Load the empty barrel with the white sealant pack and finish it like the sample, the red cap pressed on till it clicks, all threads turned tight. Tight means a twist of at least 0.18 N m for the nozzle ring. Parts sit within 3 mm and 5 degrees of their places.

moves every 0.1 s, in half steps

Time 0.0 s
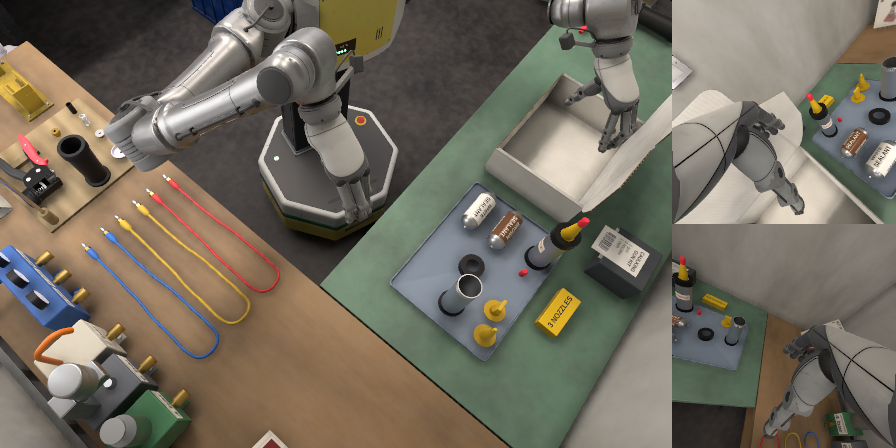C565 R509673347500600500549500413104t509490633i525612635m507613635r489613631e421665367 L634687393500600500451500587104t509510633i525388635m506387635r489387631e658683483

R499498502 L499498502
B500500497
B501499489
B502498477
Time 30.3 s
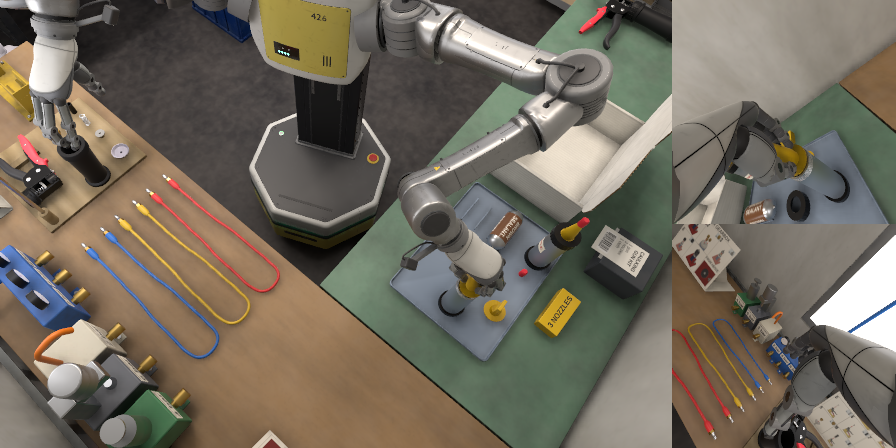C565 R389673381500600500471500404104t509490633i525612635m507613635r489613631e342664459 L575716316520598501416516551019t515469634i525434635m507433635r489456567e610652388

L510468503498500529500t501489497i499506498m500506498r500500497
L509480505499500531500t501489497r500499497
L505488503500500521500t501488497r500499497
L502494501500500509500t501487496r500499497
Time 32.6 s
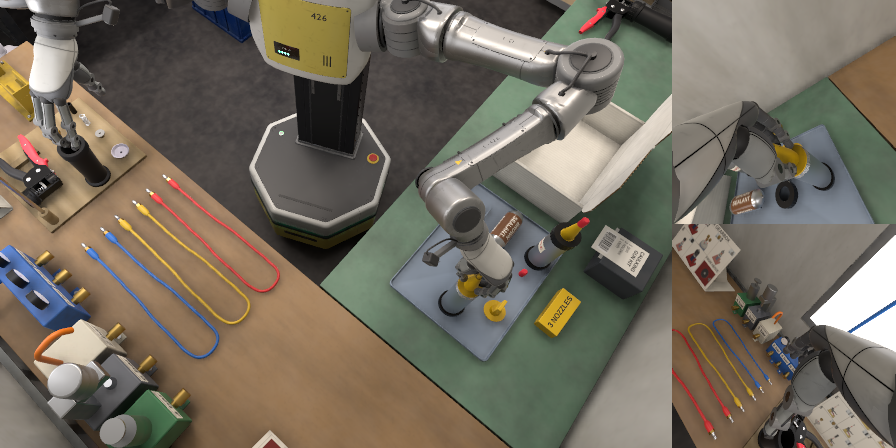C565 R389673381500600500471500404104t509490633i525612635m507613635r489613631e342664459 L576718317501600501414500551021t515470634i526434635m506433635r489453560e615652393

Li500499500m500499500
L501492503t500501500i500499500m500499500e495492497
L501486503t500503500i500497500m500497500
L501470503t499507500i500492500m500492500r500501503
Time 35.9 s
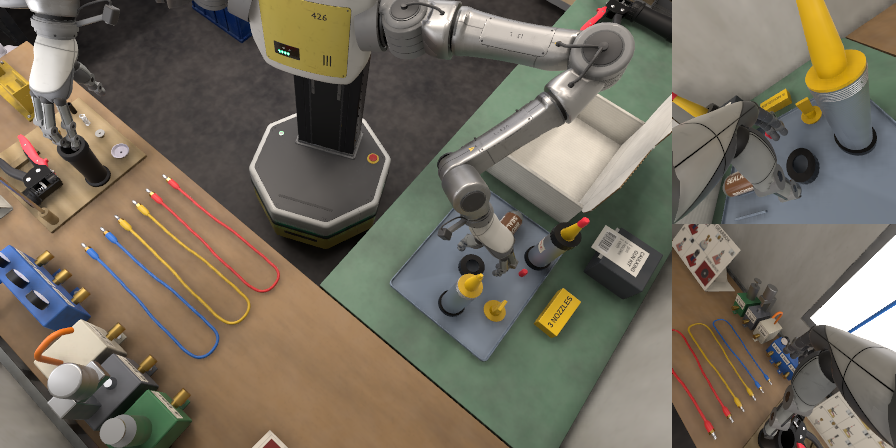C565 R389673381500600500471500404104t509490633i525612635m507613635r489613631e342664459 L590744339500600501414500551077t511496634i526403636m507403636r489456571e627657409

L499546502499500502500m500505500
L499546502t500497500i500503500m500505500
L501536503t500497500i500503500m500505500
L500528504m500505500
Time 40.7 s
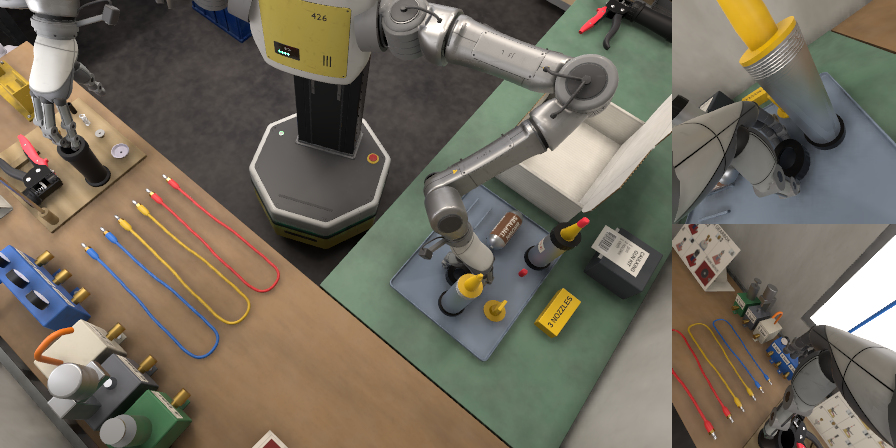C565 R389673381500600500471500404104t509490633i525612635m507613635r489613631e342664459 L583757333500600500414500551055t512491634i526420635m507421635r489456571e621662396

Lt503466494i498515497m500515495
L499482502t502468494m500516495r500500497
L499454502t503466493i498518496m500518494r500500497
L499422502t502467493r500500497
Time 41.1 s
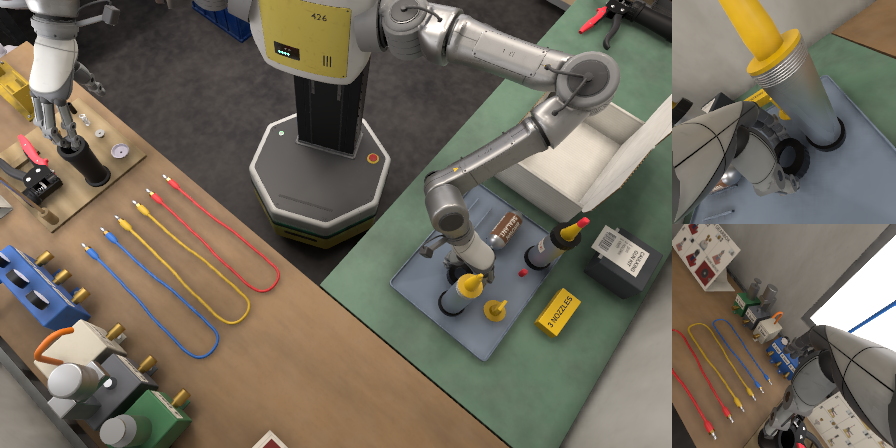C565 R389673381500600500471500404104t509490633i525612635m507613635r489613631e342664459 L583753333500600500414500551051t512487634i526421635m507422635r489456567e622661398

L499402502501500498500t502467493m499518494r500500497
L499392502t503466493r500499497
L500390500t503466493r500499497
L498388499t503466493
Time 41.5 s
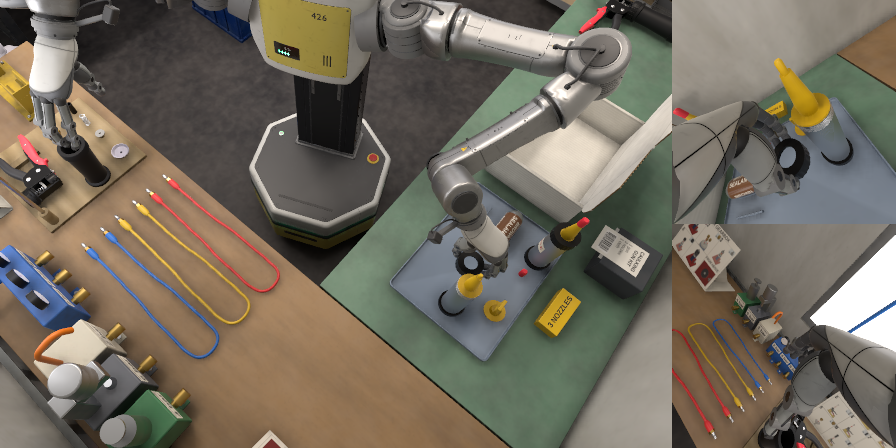C565 R389673381500600500471500404104t509490633i525612635m507613635r489613631e342664459 L583732333500600500414500551050t512488634i526421635m507422635r489455563e624655404

L498390499t503466493r500499498e498470515
L497390496t503466493
L496388495t503466493r500499499
L495390493500496500500t503466493r500499499
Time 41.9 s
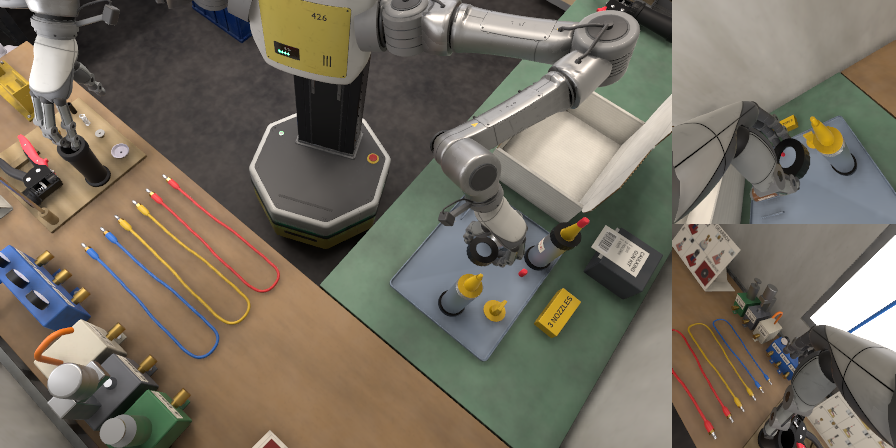C565 R389673381500600500471500404104t509490633i525612635m507613635r489613631e342664459 L582709332500600500414500551050t512488634i526421635m507422635r489454561e624650408

L494390490500488500500t503466493
L493398487501472498500t503466493
L492414486501454498500t503466493
L488434480501442498500t503466493e436452442
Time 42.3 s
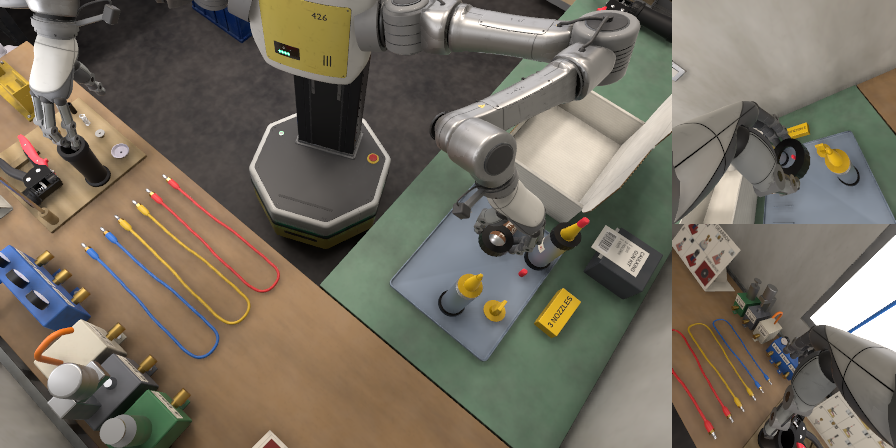C565 R389673381500600500471500404104t509490633i525612635m507613635r489613631e342664459 L581688329500600500406500534050t512488634i526421635m507422635r489454560e619645403

L484450471501438498500t503466493e423426450
L482468462499438497500t502466493e411424450
L480498457499438497500t502466493e408444444
L483530461499438497500t502466493e406458443
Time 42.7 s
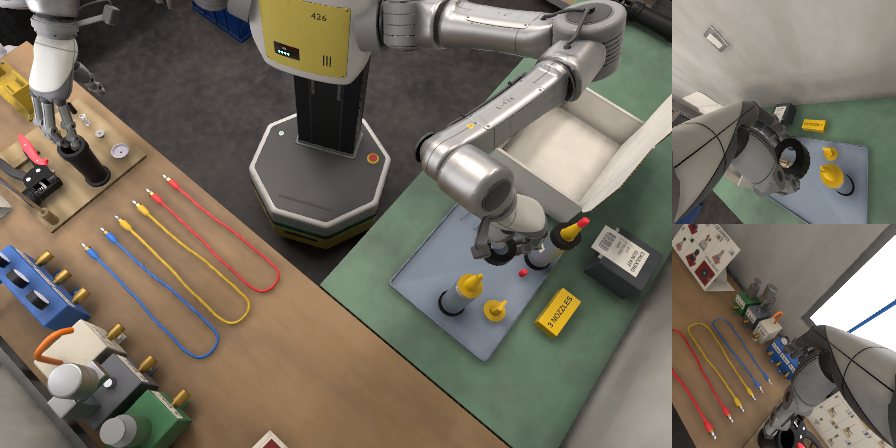C565 R388673381500600500471500404104t509490633i525612635m507613635r489613631e342664459 L577683322500600500401500490050t512488634i526421635m507422635r489454560e603632392

L487550470498436499500t502466493e416476449
L494556483498446499500t502466493e440498455
L498558495498464499500t502466493e468516466
L502546501498482499500t502466493e485516478
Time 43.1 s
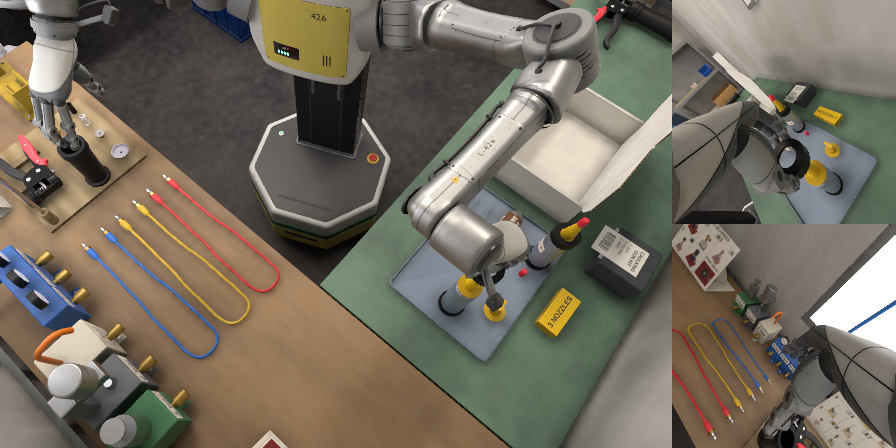C565 R388673381500600500471500404104t509490633i525612635m507613635r489613631e342664459 L576694317501600500411501454050t512488634i526421635m507422635r489454560e591630384

L501522503500494500500t502466493
Lt502466493
Lt502466493
L501498503t502466493
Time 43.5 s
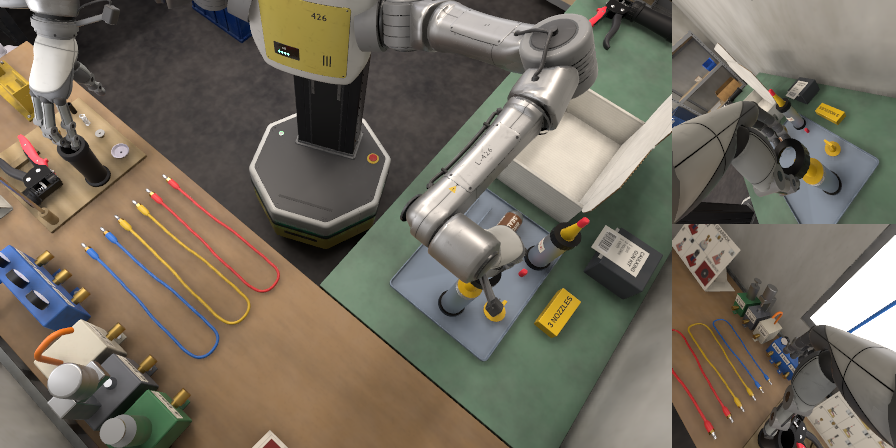C565 R389673381500600500471500404104t509490633i525612635m507613635r489613631e342664459 L576697317501600500413501451050t512488634i526421635m507422635r489454560e590631383

L503502504t502466493
L506506506499500502500t502466493
L505518507t502466493
L503530506t502466493
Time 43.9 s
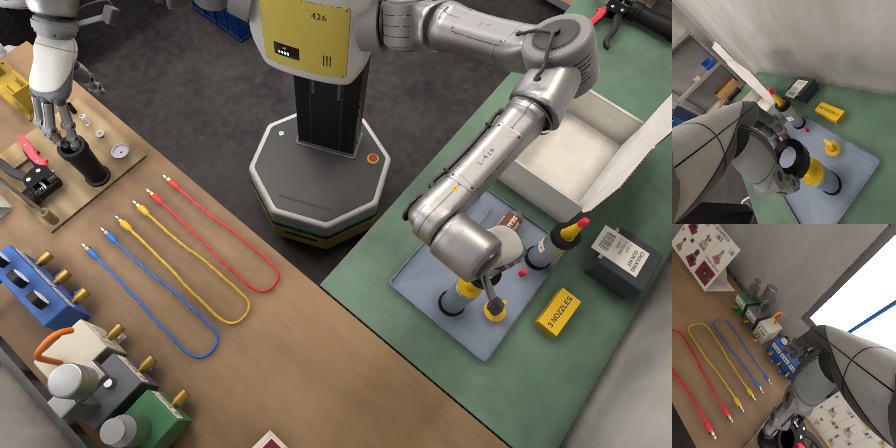C565 R389673381500600500471500404104t509490633i525612635m507613635r489613631e342664459 L576698317500600500413500451050t512488634i526421635m507422635r489454560e592631383

L503542504t502466493
L502550501502500501500t502466493
L501552503t502466493
L501550503t502466493
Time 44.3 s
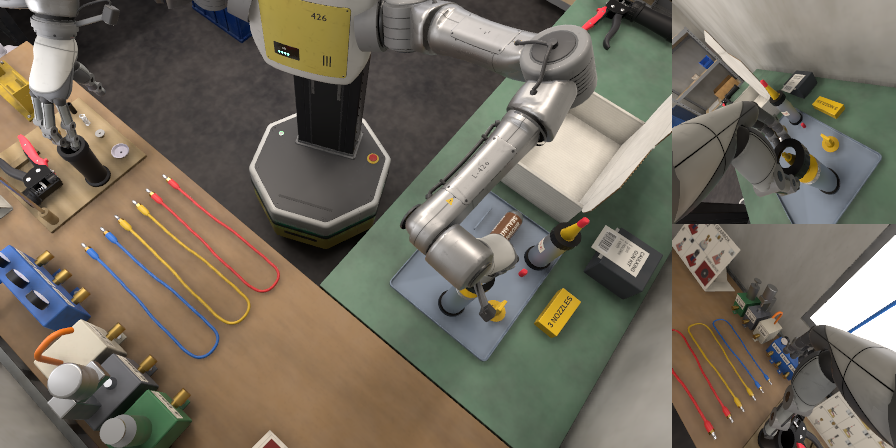C565 R389673381500600500471500404104t509490633i525612635m507613635r489613631e342664459 L576709318500600501413500451050t512488634i526421635m507422635r489454560e592635381

L501544503t502466493
L499536502t502466493
L499528502t502466493
L501520503t502466493
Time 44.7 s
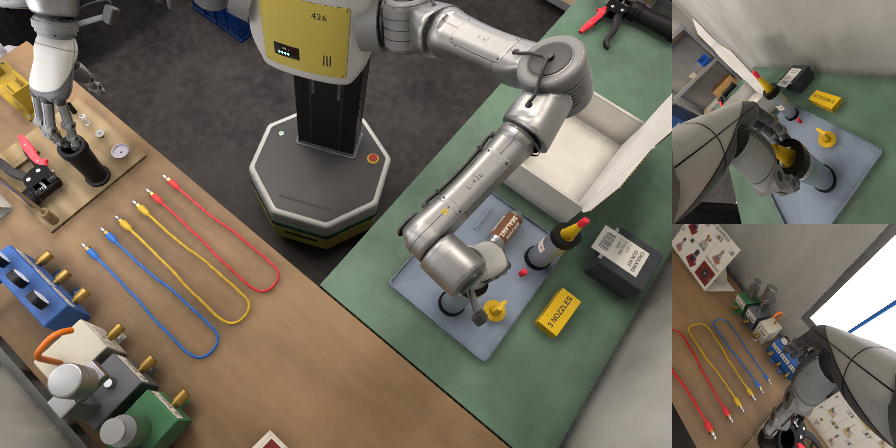C565 R389673381500600500471500404104t509490633i525612635m507613635r489613631e342664459 L576718318500600501413500451050t512488634i526421635m507422635r489454560e592638379

L501516503t502466493
L501514503t502466493
L501508503t502466493
Lt502466493
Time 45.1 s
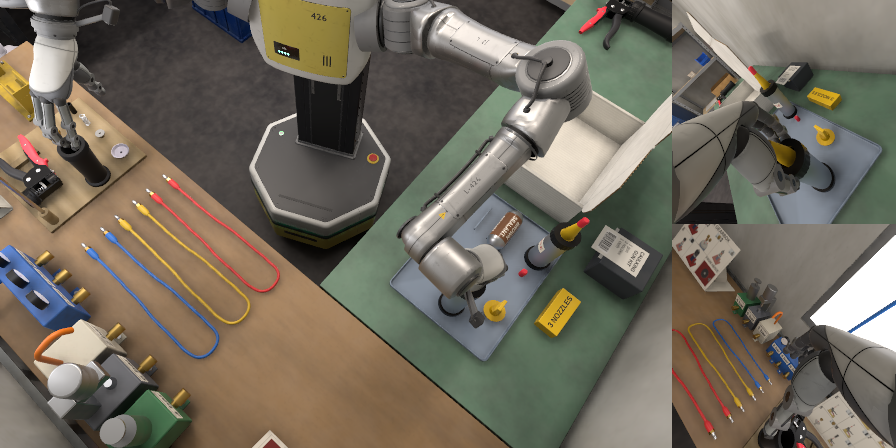C565 R389673381500600500471500404104t509490633i525612635m507613635r489613631e342664459 L576721318500600501413500451050t512488634i526421635m507422635r489454560e592640378

Lt502466493
Lt502466493
Lt502466493
L499506502t502466493e488500493
L499518502t502466493
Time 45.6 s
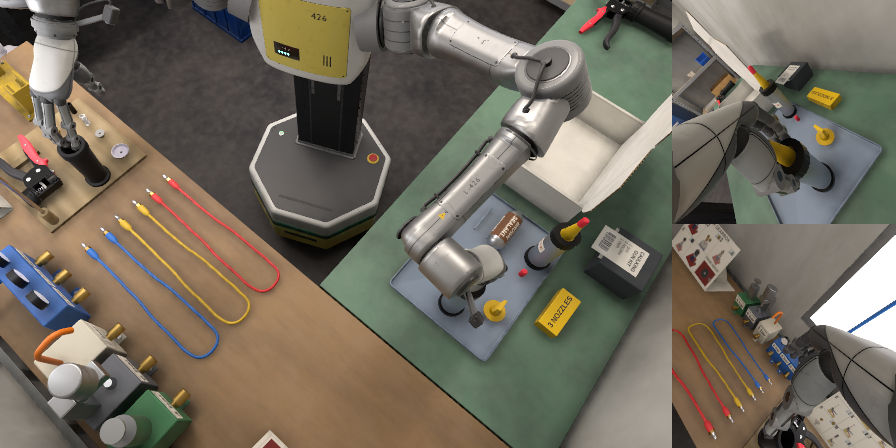C565 R389673381500600500471500404104t509490633i525612635m507613635r489613631e342664459 L576722318500600501413500451050t512488634i526421635m507422635r489454560e592639378

L499520502500514500500t502466493
L502520501500538500500t502466493
L503518499500566500500t503466493m499517495
L504518497502588501500t503466493
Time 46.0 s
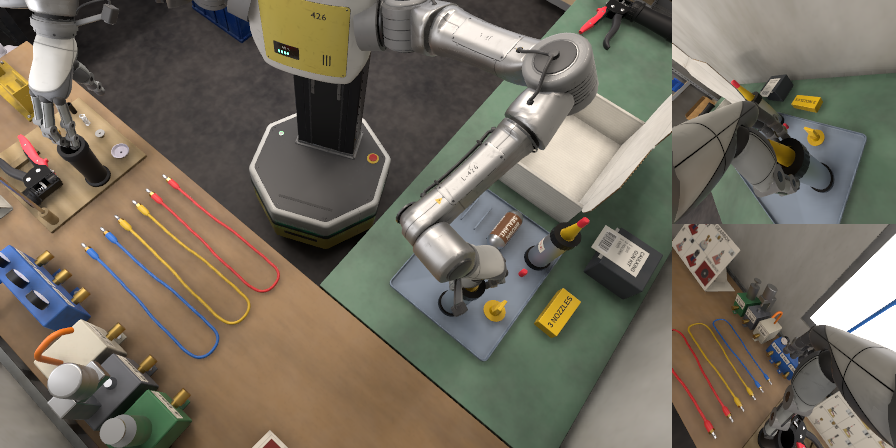C565 R388673382500600500471500404104t509490633i525612635m507613635r489613631e342664459 L577722317501600500402501482050t512488634i526421635m506422635r489454560e595639381

L503520499501602503500t503466493
L503518499501608503500t503466493
L503518499501610503500t503466494
L501518498502608501500t503466494
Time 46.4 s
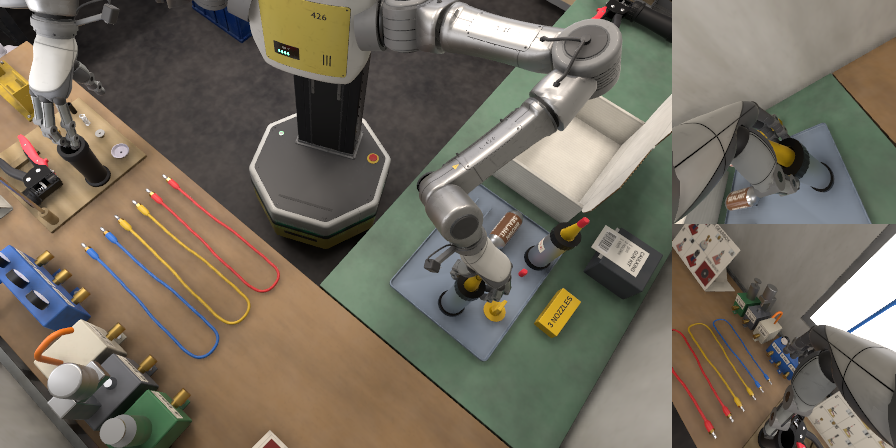C565 R388673382500600500471500404104t509490633i525612635m507613635r489613631e342664459 L577722316500600500412500547050t512488634i526421635m506422635r489454560e610642392

L500518500499608502500t503466494
L499518502499608502500t503466493
L499518502501610503500t503466493
L499518502501608503500t503466493
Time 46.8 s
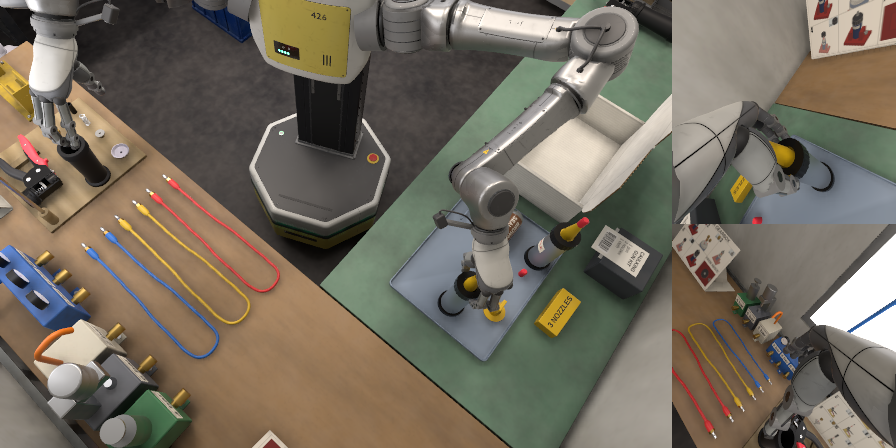C565 R388673382500600500471500404104t509490633i525612635m507613635r489613631e342665459 L576722315501600501479500598050t512488634i526422635m506423635r489454560e623649407

L499518502501602503500t503466494
L501516503501592503500t503466494
L503518504501584503500t503466493
L503518504501582503500t503466493
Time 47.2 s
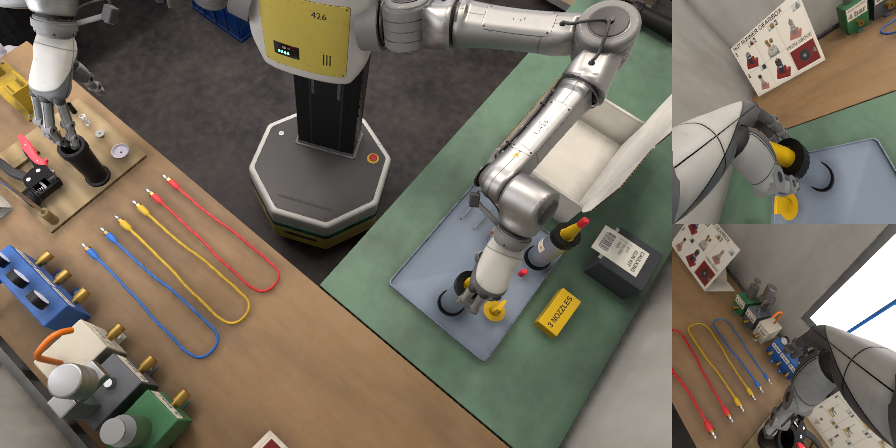C565 R388673382500600500471500404104t509490633i525612635m507613635r489613631e342665459 L575722315501600500543500590050t512488634i526422635m506423635r489454560e627651413

L503518504502580501500t503466493
L503518504502580501500t503466494
L504518505503586499500t503466494e475506450
L503518504503592499500t503466494e469516437
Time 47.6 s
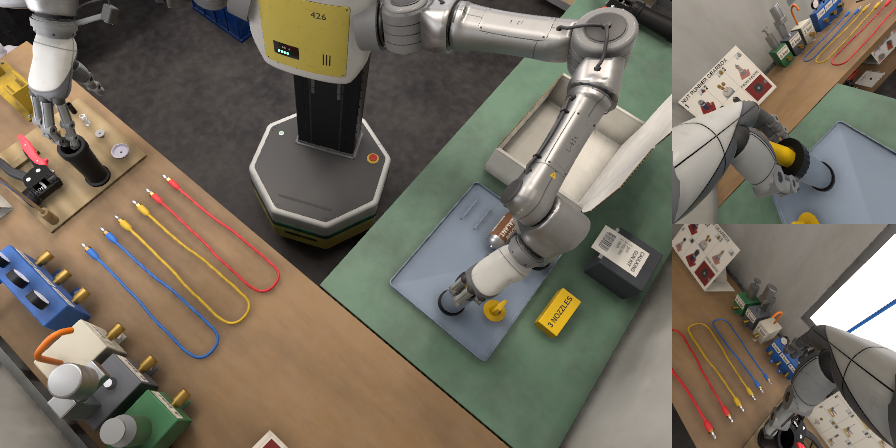C565 R388673382500600500471500404104t509490633i525612635m507613635r489613631e342664459 L575722316501600499586499550050t512488634i526422635m506423635r489454560e624650408

L502516505503600502500t503466494e459522422
L500516504503604502500t503466494e446520412
L500516504504608500500t503466494e434522406
L502516505503608499500t503466494e428524407
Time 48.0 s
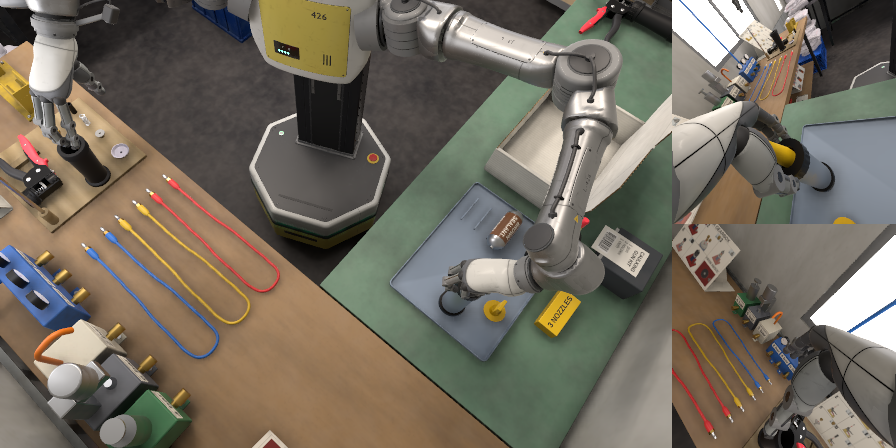C565 R389673382500600500471500404104t509490633i525612635m507613635r489613631e342664459 L574722317500600499599500488050t512489634i526422635m506423635r489454560e615653392

L502516505503608499500t503465494
L502516505503610499500t503465494
L503516504504610497500t503465493e424524430
L503516504504606497500t503465493e430512445
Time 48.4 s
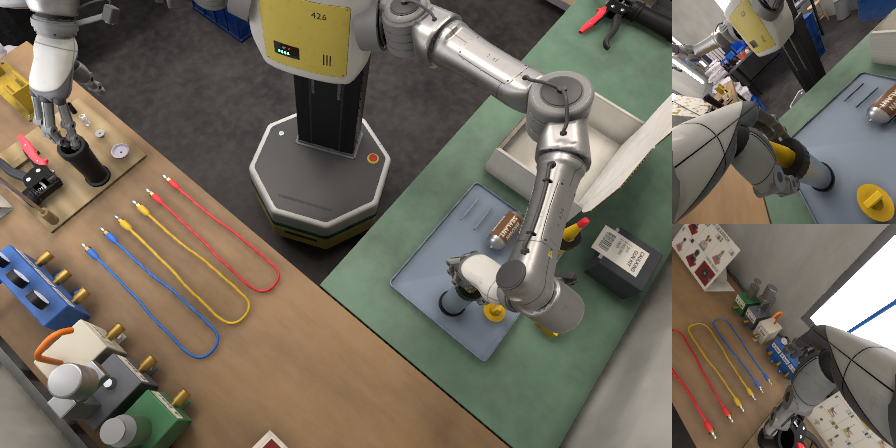C565 R388673382500600500471500404104t509490633i525612635m507613635r489613631e342664459 L575722318499600499555500417050t512489634i526422635m506423635r489454560e602657378

L503514504504594497500t503465493e444508457
L503514502503578499500t503465494e463510472
L502514501501548498500t503465494
L501514503501520498500t503465494
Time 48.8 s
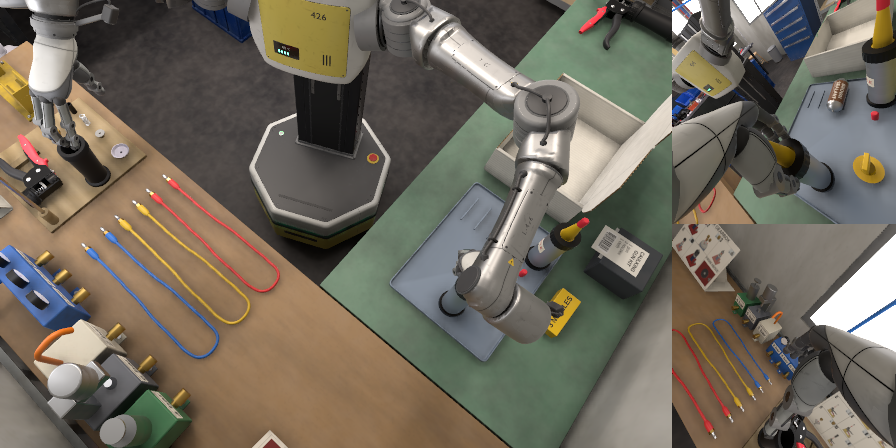C565 R388673382500600500471500404104t509490633i525612635m507613635r489613631e342664459 L575722318499600500513500401050t512489634i526422635m506423635r489454560e595657373

Lt503465493
Lt503465493
L500514500t502472496i498513497m500513496
L500508500t501489499i499505499m500505499
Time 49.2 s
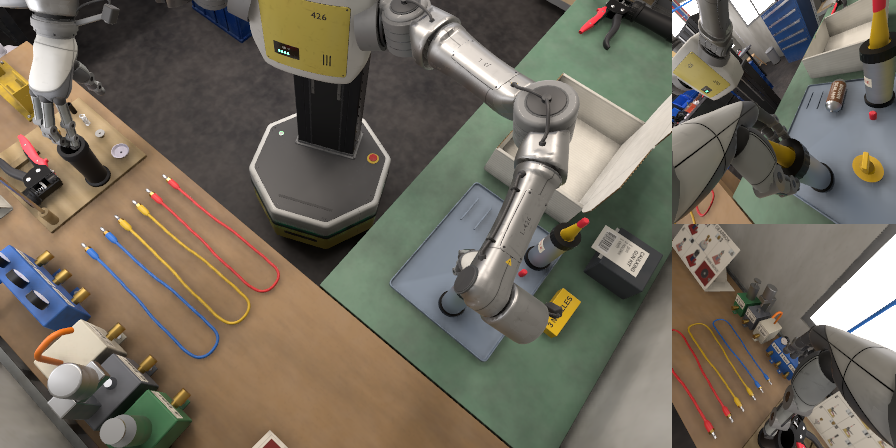C565 R388673382500600500471500404104t509490633i525612635m507613635r489613631e342664459 L575722318500600500512500401051t512489634i526422635m507423635r489454560e595657373

L500502500t500501500i500499500m499500500
L500500500m500499500
L501496503
L503494499t500501500i500499500
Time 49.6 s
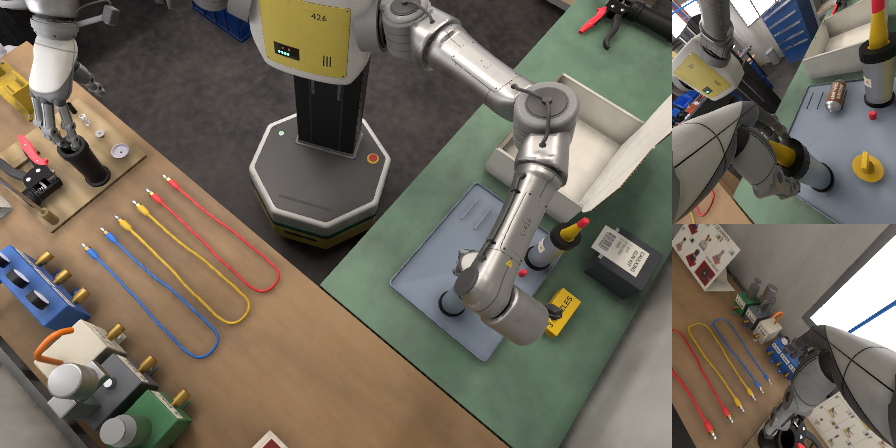C565 R389673381500600500471500404104t509490633i525612635m507613635r489613631e342664459 L575722318500600501512501401055t512491633i526420635m506421635r489454560e595657373

L506494494500498500500t500502500i500498500m500498500
L505496496500476500500t499504500i500492500m500492500r500501503
L503498499498450499500t499505500i500488500m500484500r500502506
L502498501498424499500t500503500m500484499r500503507e522496514
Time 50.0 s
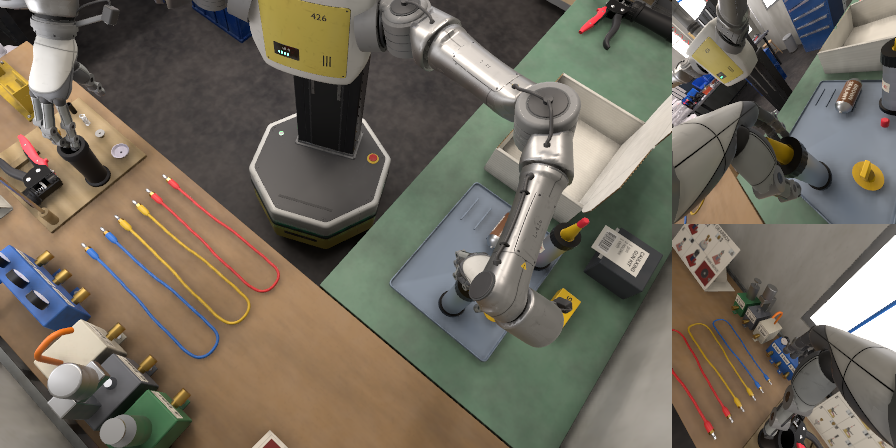C565 R388673381500600500471500404104t509490633i525612635m507613635r489613631e342664459 L576722316500600500529500404067t511495634i526412635m507412635r489455563e596657374

L501498503500406500500t500499500m500491500r500501506
L500498504500394500500t500497500m500500501r500500505
L500498504499394502500t501497500e562482557
L501496503499392502500m500503500r500500502
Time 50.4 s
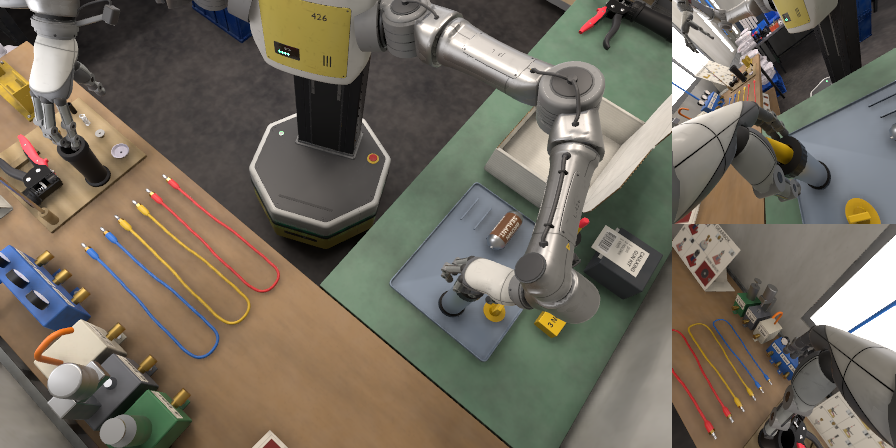C565 R389673381500600500471500404104t509490633i525612635m507613635r489613631e342664459 L576722316501600501584499446072t511493634i526407635m506405636r489456570e606655383

L501496503499392502500t500498500
L501496503496394503500
L500496504496394503500e560480586
L500498504497398501500
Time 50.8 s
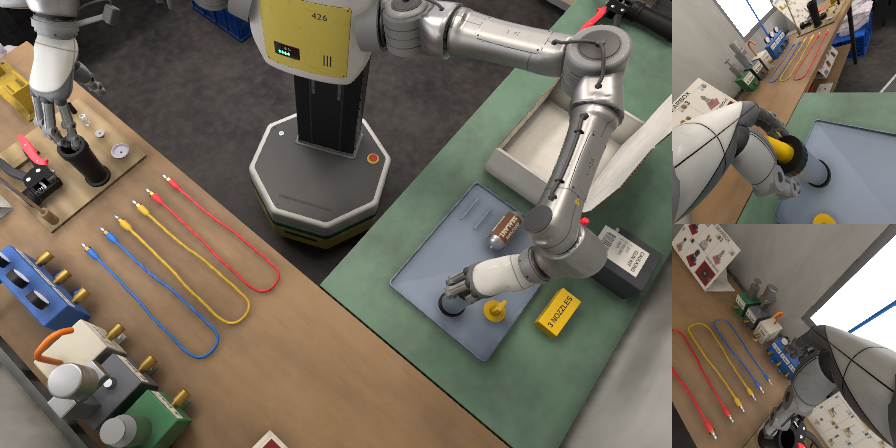C565 R389673381500600500471500404104t509490633i525612635m507613635r489613631e342664459 L576722316501600502596498529069t512492634i526407635m506406635r489456571e619651399

L498498503497402501500
L498498503497408501500
L498496503495414502500
L495496504496418500500
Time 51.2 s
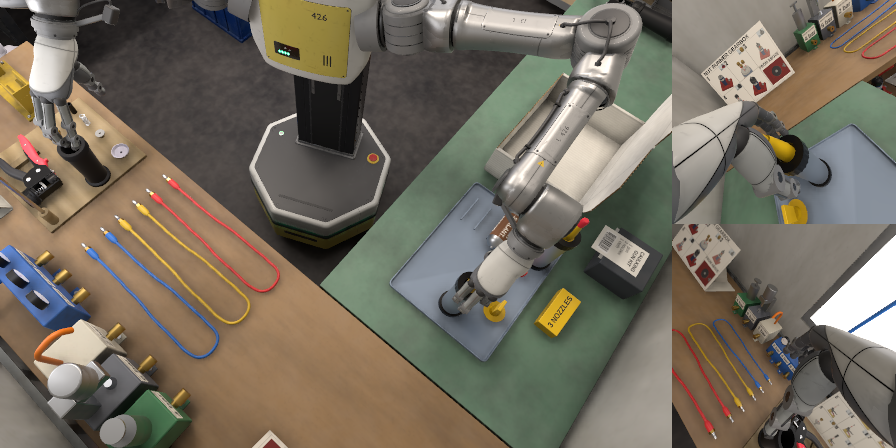C565 R389673381500600500471500404104t509490633i525612635m507613635r489613631e342664459 L577722316501600502558498581069t512492634i526407635m507406635r489456571e627650412

L495498504497418501500
L495498502497416501500
L496498503496410500500
L496498503497402498500
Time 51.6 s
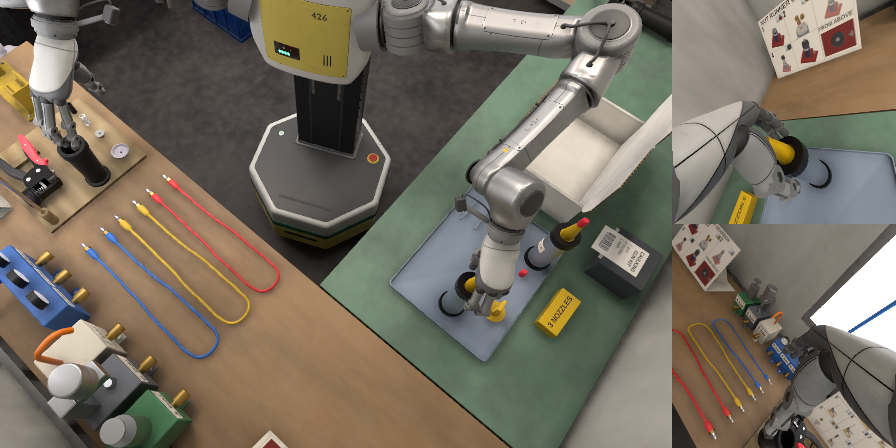C565 R389673381500600500471500404104t509490633i525612635m507613635r489613631e342664459 L576722316500600502508498600069t512492634i526407635m507406635r489456571e628652414

L497498501497396498500e467484445
L497498501499394497500
L499496502499394497500
L501498503502394497500
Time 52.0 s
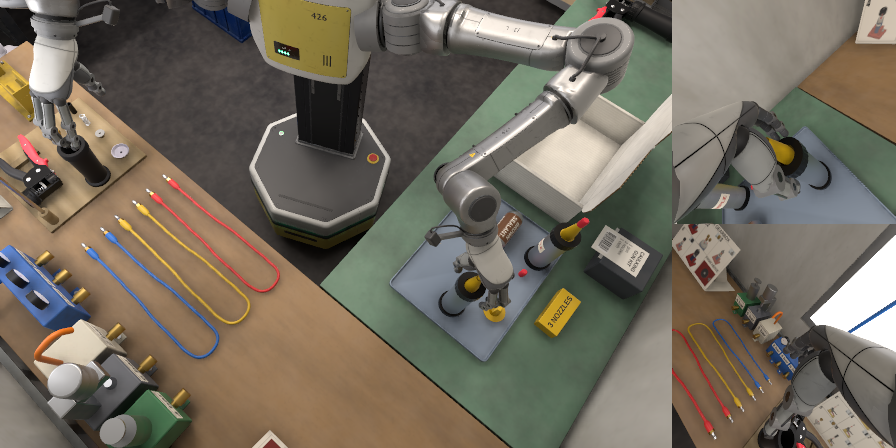C565 R389673381500600500471500404104t509490633i525612635m507613635r489613631e342664459 L576722316498600500430499572069t512492634i526407635m507406635r489456571e620649401

L499498502502394497500
L499498502502392497500e418482417
L498498503502394497500
L498496503502394497500
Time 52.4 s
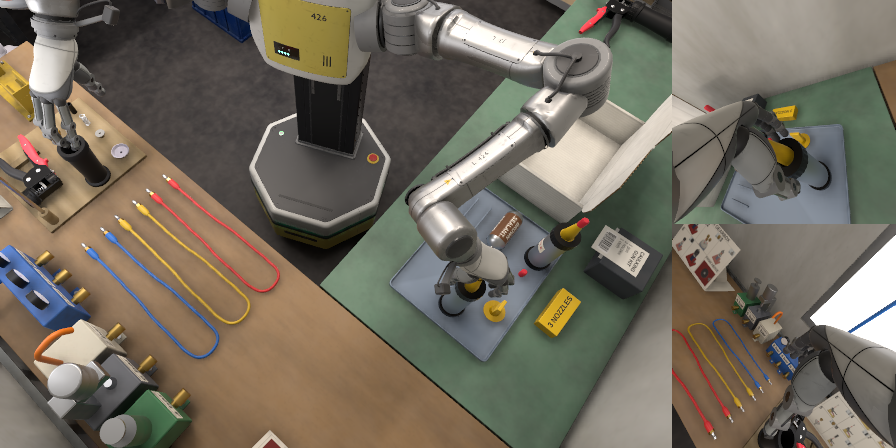C565 R389673381500600500471500404104t509490633i525612635m507613635r489613631e342664459 L576722316498600500400498503069t512492634i526407635m507406635r489456571e606646386

L498498503502402497500
L499498502502416497500e434492454
L498498503504440497500e444482469
L498496503501472498500
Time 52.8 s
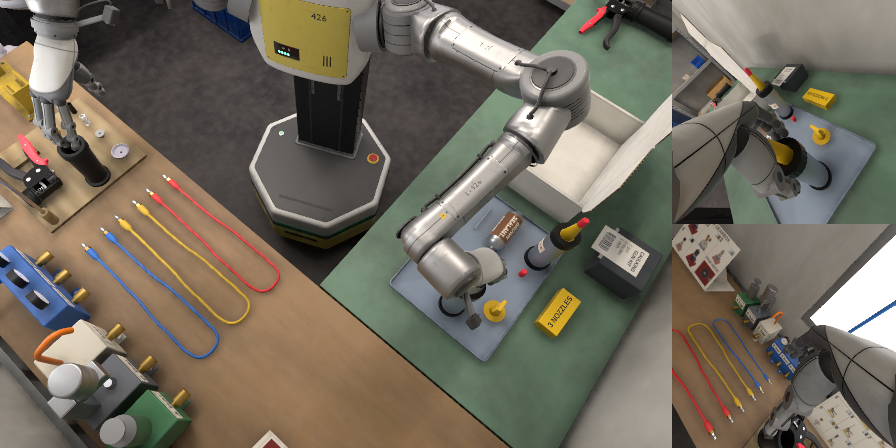C565 R389673381500600500471500404104t509490633i525612635m507613635r489613631e342664459 L576722316500600500412500452069t512492634i526407635m507406635r489456571e595644378

hold
hold
L502498501502500501500
hold
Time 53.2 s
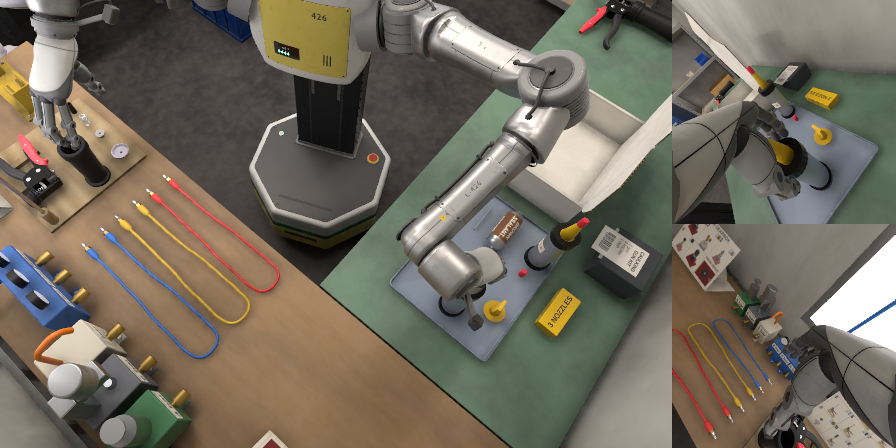C565 R389673381500600500471500404104t509490633i525612635m507613635r489613631e342664459 L576721316500600500413500451069t512492634i526407635m507406635r489456571e594644377

hold
Lt501496500i499504500m500503500
Lt501492500i499508500m500507500
Lt502490500i500510500m500510500
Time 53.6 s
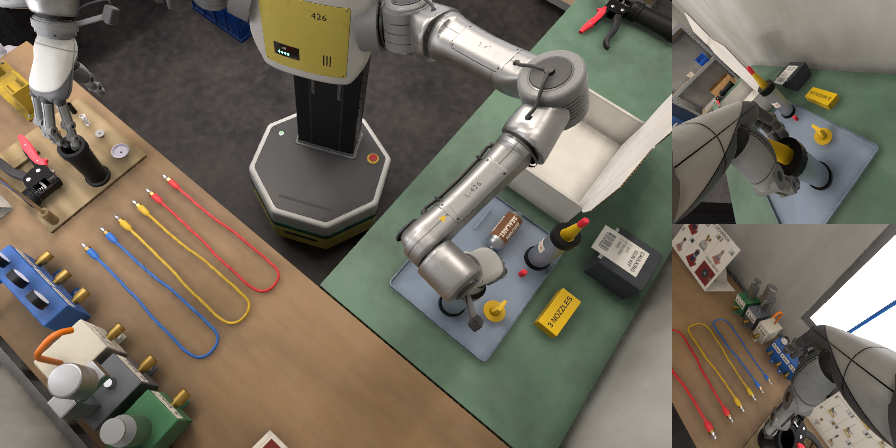C565 R389673381500600500471500404104t509490633i525612635m507613635r489613631e342664459 L576722316500600501413500451058t513486634i525413635m506411635r489456571e594644377

Lt502489501i500510500m500511500
Lt500501500i500503500m500511500
L501498503t500495500m500502500
Lt501481497i499507499m500506498r500500498
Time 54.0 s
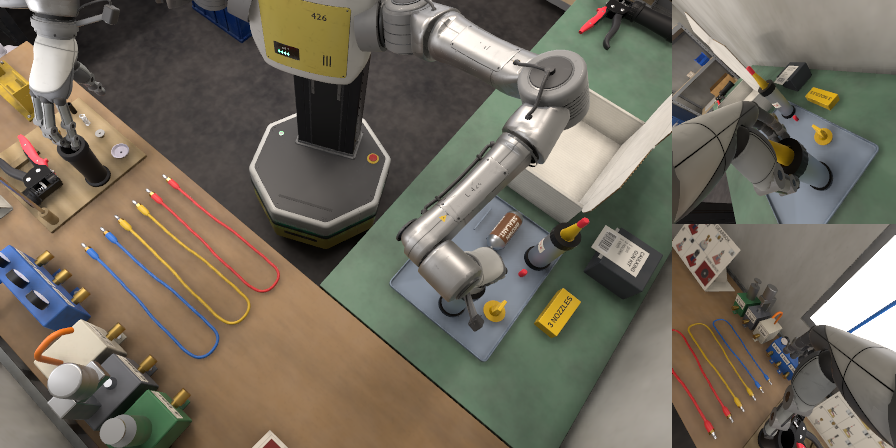C565 R389673381500600500471500404104t509490633i525612635m507613635r489613631e342664459 L576721317500600501413500451054t513486634i526416635m506417636r489456571e594644377

Lt503468494i499512498m500510496r500500497
L499504502t503467492i499515497m500514495r500500497
L501516503t503467492i498518497m500516495r500500497
L501520503500514500500t503467493r500500497
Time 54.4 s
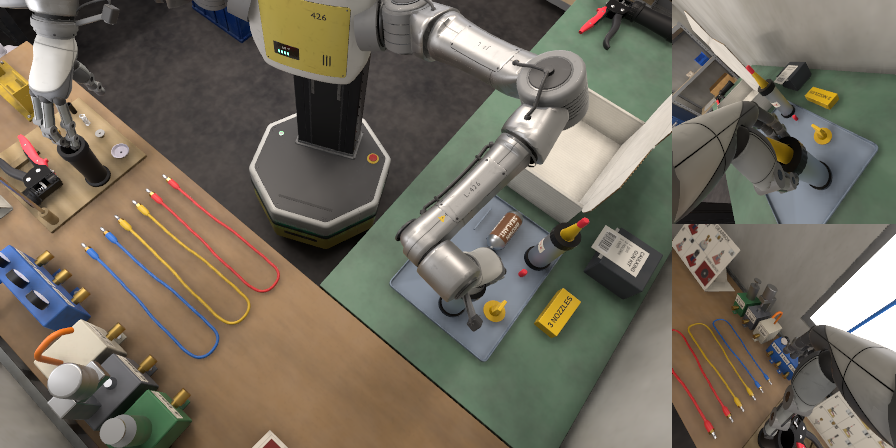C565 R388673382500600500471500404104t509490633i525612635m507613635r489613631e342664459 L576722316500600500412500452051t513483634i526416635m507417635r489456567e594644377

L502518501500538500500t503468492r500500497
L502518501500566500500t503467492r500499497
L503518502502588501500t503467492r500499497e547500535
L503518502502602501500t503468492r500499497e559504547
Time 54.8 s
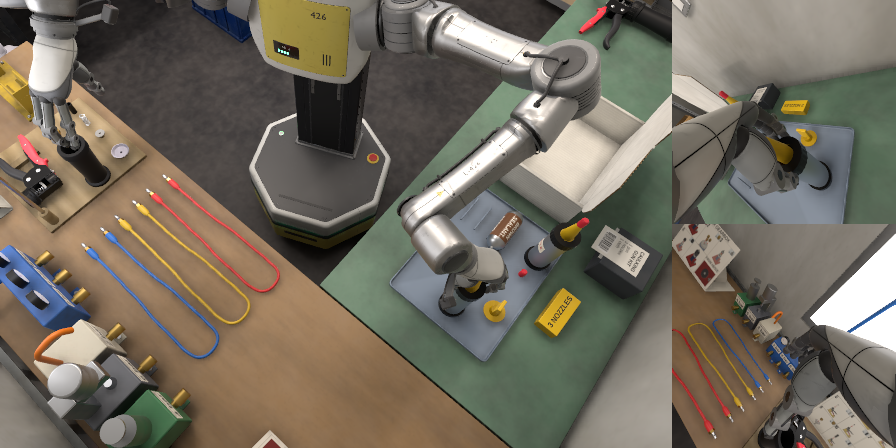C565 R388673382500600500471500404104t509490633i525612635m507613635r489613631e342664459 L576722316500600500400500501051t513483634i526416635m507417635r489455563e600644382

L502518501502606501500t503468492e569512557
L501518503499608502500t503468493r500499498e574518564
L501518503499608502500t503468493e575522571
L503518504501608503500t503467493r500499499e572524577
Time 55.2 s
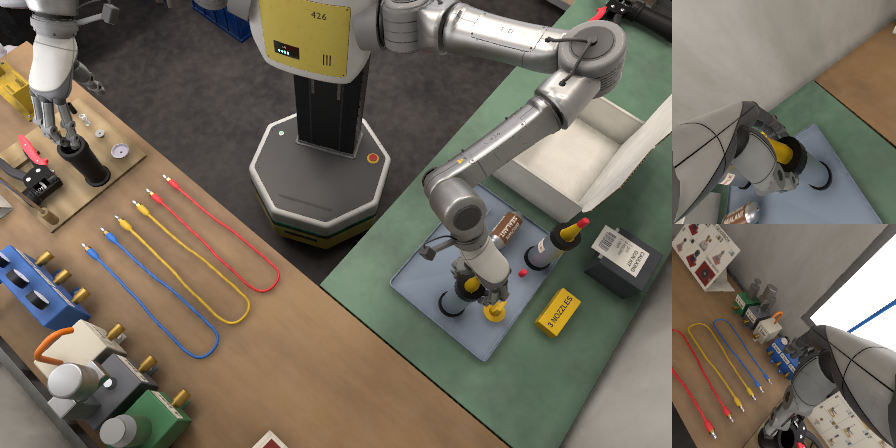C565 R388673382500600500471500404104t509490633i525612635m507613635r489613631e342664459 L576722316501600500429501570051t513483634i525416635m507417635r489454560e614646395

L503518504501608503500t503467493e564526577
L503516504501608503500t503467493
L502518505501610503500t503467492
L502518505501602503500t503467492
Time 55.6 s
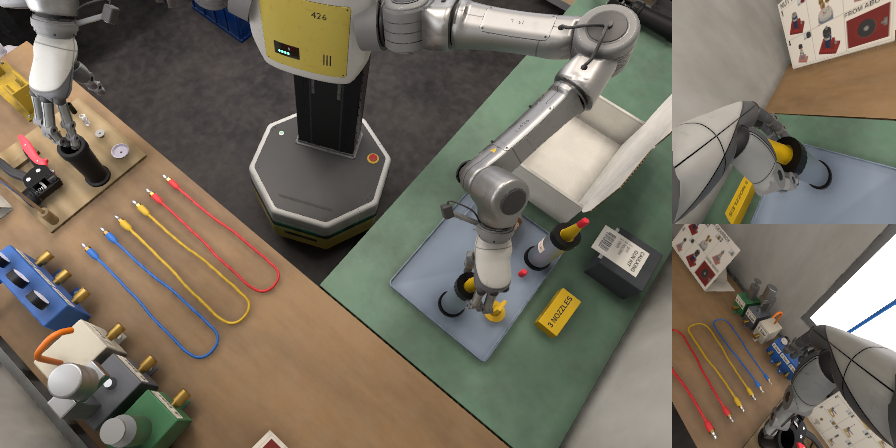C565 R388673382500600500471500404104t509490633i525612635m507613635r489613631e342664459 L575722316501600501498499600051t513483634i525416635m507417635r489454560e626650410

L502516505501592503500t503467492
L504516505501584503500t503467492
L505518503501580503500t503467492
L505518503502578501500t503467492
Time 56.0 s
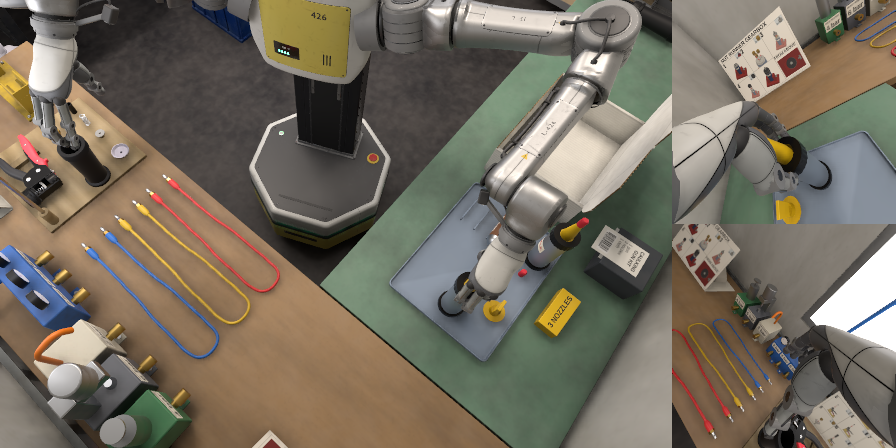C565 R388673382500600500471500404104t509490633i525612635m507613635r489613631e342664459 L575722316500600500555500583051t513483634i526416635m507417635r489454560e628651414

L505516503503578499500t503467493
L505516503503584499500t503468493
L504516505502590501500t503468492e469510437
L504516505503598502500t503467492
